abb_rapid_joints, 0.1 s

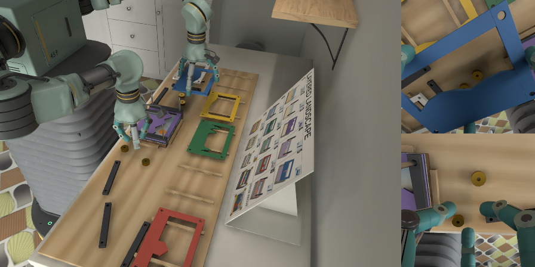R joints 98 41 -102 120 -118 98 -14, 424 -169 906, 0 0 -100, -46 -89 0, 34, tips 0 -25 147, 21 12 147, -22 12 147. L joints 101 30 -100 97 -113 102 -57, 516 139 949, 0 0 -100, 0 -100 0, 139, tips 0 79 147, 68 -36 147, -68 -36 147. Torso joints 329. Base. Camera 770 -735 1499, -19 73 -66, 96 28 3
T_ROB_R: MoveAbsJ [97.5,40.7,-101.6,119.9,-118.3,97.5,-13.6], vmax, fine, tool0;
T_ROB_R: g_MoveTo 33.9;
T_ROB_R: Set_thumb [0.0,-25.3,147.1];
T_ROB_R: Set_index [21.4,12.4,146.9];
T_ROB_R: Set_middle [-21.6,12.3,146.8];
T_ROB_L: MoveAbsJ [101.2,30.4,-100.4,96.5,-113.0,101.7,-56.7], vmax, fine, tool0;
T_ROB_L: g_MoveTo 139.4;
T_ROB_L: Set_thumb [0.0,79.4,146.7];
T_ROB_L: Set_index [67.9,-36.0,147.0];
T_ROB_L: Set_middle [-67.8,-36.2,146.8];
Set_torso [328.7];
Set_base [0.0,0.0,0.0];

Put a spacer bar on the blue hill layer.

T_ROB_R: MoveAbsJ [93.5,53.3,-100.5,125.5,-123.3,99.1,9.8], vmax, fine, tool0;
T_ROB_R: g_MoveTo 34.1;
T_ROB_R: Set_thumb [0.0,-25.0,147.3];
T_ROB_R: Set_index [21.4,12.6,146.8];
T_ROB_R: Set_middle [-21.9,12.5,147.3];
T_ROB_L: MoveAbsJ [101.2,21.6,-96.9,101.0,-112.6,103.1,-44.0], vmax, fine, tool0;
T_ROB_L: g_MoveTo 124.7;
T_ROB_L: Set_thumb [0.0,74.6,147.5];
T_ROB_L: Set_index [48.9,-31.0,151.0];
T_ROB_L: Set_middle [-49.0,-30.9,150.8];
Set_base [0.0,-0.1,0.0];
